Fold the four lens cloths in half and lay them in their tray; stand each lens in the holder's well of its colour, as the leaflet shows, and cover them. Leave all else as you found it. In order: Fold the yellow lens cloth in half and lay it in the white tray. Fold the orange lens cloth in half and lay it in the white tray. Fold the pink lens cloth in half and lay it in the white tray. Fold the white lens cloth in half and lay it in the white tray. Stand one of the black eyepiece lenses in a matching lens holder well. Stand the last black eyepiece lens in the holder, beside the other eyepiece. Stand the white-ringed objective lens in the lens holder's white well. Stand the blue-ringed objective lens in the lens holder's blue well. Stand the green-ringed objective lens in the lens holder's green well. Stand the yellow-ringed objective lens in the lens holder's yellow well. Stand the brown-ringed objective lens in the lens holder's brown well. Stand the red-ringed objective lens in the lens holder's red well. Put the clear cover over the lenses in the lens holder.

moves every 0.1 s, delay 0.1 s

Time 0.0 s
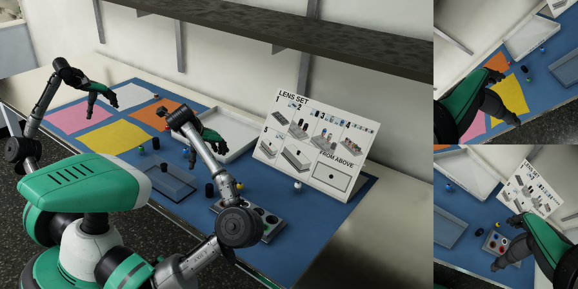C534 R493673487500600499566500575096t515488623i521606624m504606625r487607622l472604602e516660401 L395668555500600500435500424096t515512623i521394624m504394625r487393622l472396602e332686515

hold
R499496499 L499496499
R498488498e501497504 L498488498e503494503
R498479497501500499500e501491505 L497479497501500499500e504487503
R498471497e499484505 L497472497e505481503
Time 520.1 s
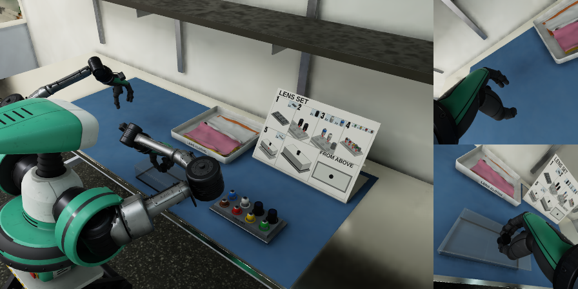C534 R453709521504600503578495563014t515532624i523561625m506560625r490540562l479540556e494660445 L401686606500600500456500410059t515490625i524417626m506416625r490460566l479461560e316666550

Rr500500497l500500498
Rr500500497l500500498
Rl500501498
hold
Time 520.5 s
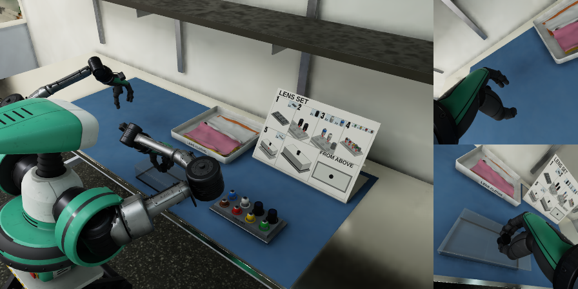C534 R453708521504600503578495563014t515531624i524560625m506560625r490540558l479540552e494660445 L401686606500600500456500410059t515490625i524417626m506416625r490460566l479461560e316666550

Rr500501498l500501498
hold
R500499500
R500498500t502513496r499502499l500501499
R500497500
R500495500
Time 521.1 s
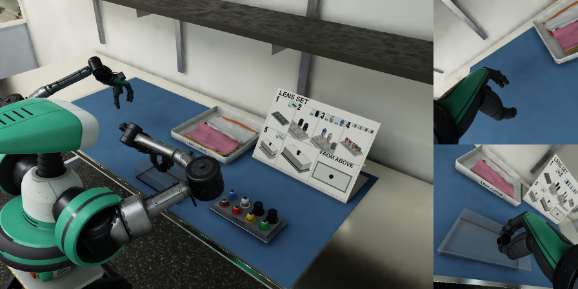C534 R453708521504600503578495563014t515531624i524560625m506560625r490542556l478542551e494660445 L401686606500600500456500410059t515490625i524417626m506416625r490460566l479461560e316666550

R500494499
R500493499
R500492499t501514496i498492497r500501500
R500490500t501516495i498491497m500493497
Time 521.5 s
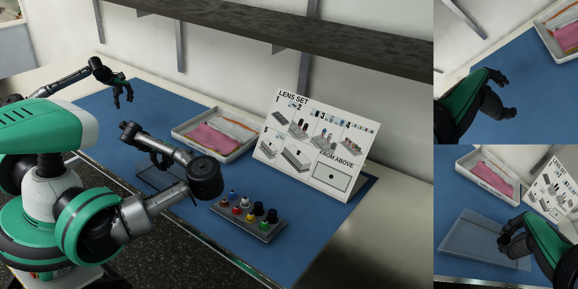C534 R453706521504600503578495563014t515531624i524561625m506560625r490543556l478542551e494659445 L401686606500600500456500410059t515490625i524417626m506416625r490460566l479461560e316666550

R499488500t502518494i498489496m500491496
R499487500t502519493
R500486499
R501483499
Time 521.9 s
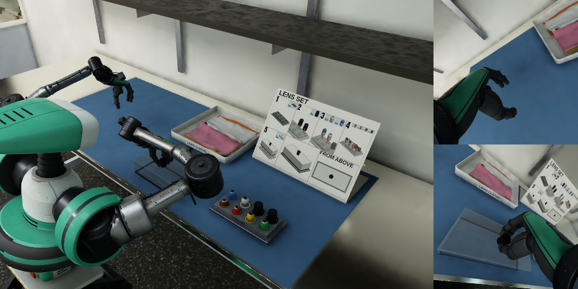C534 R453701521504600503578495563014t515531624i524560625m506560625r490543556l478542550e494657445 L401686606500600500456500410059t515490625i524417626m506416625r490460566l479461560e316666550

R504479498
R506475496
R509474494
R511477493
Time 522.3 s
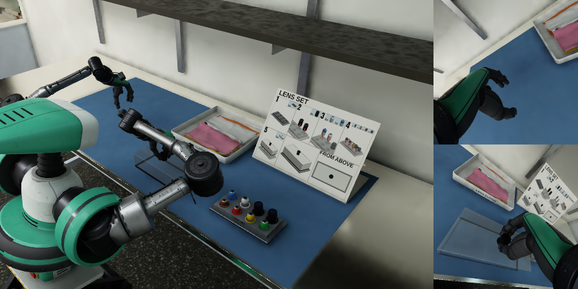C534 R455692520504600503578495563014t515531624i524560625m506560625r490543556l478542550e494654442 L401686606500600500456500410059t515490625i524417626m506416625r490460566l479461560e316666550

R515483491
R520488488
R525491485
R530493482
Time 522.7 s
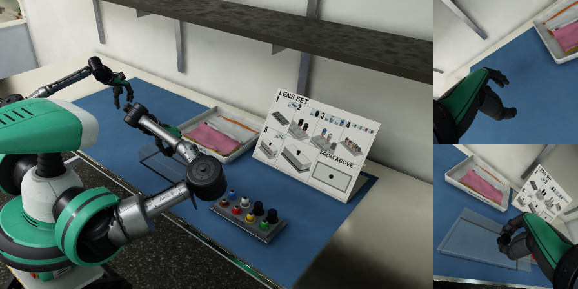C534 R463687515504600503578495563014t515531624i524560625m506560625r490543556l478542550e497654434 L401686606500600500456500410059t515490625i524417626m506416625r490460566l479461560e316666550

R534494481
R535496480
R534498480
R534499480
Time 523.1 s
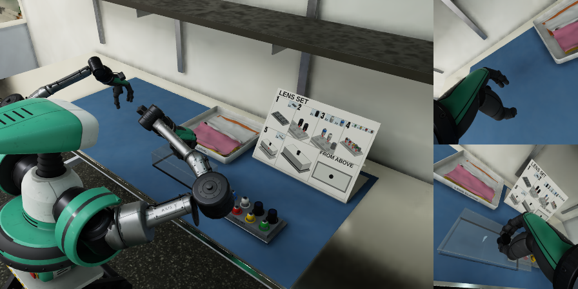C534 R477686508503600503578495563014t515531624i524560625m506560625r490543556l478542550e501657420 L401686606500600500456500410059t515490625i524417626m506416625r490460566l479461560e316666550

R534499480e503506464
R534498480
R533498479
R533499479
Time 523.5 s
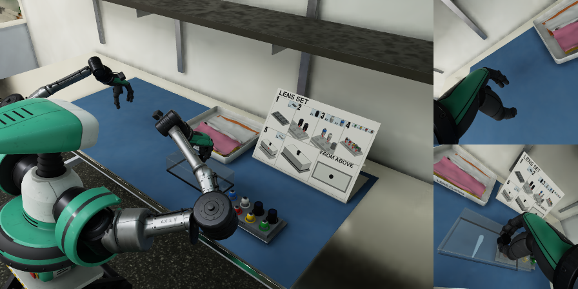C534 R492686499503600503578496563014t515531624i524560625m506560625r490543556l478542550e502660406 L401686606500600500456500410059t515490625i524417626m506416625r490460566l479461560e316666550

R533499480
R533499481
R532499481
R531499481
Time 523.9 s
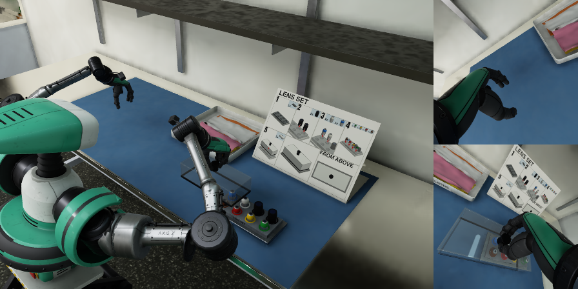C534 R505686491503600503578496563014t515531624i524560625m506560625r490543556l478542550e501664395 L401686606500600500456500410059t515490625i524417626m506416625r490460566l479461560e316666550

R529499481
R528499482
R527499483
R525499484
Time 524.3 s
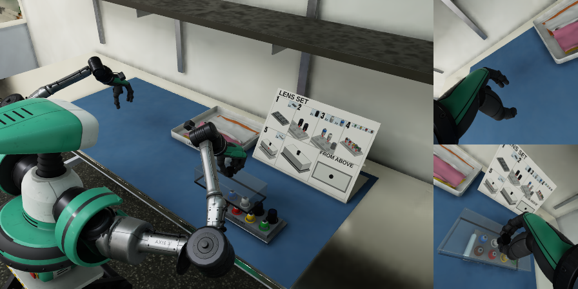C534 R515686485503600503578496563014t515531624i524560625m506560625r490543556l478542550e499667387 L401686606500600500456500410059t515490625i524417626m506416625r490460566l479461560e316666550

R523499485
R521499487
R519499488
R516499490
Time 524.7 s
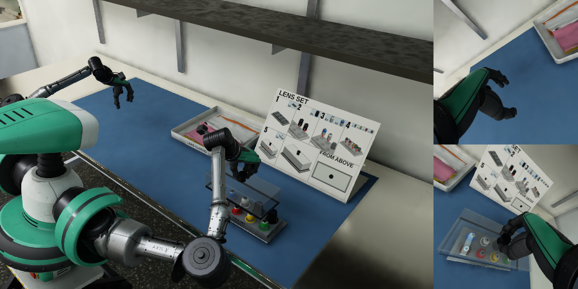C534 R525686479503600503578496563014t515531624i524560625m506560625r490543556l478542550e497669383 L401686606500600500456500410059t515490625i524417626m506416625r490460566l479461560e316666550

R512499492
hold
hold
hold
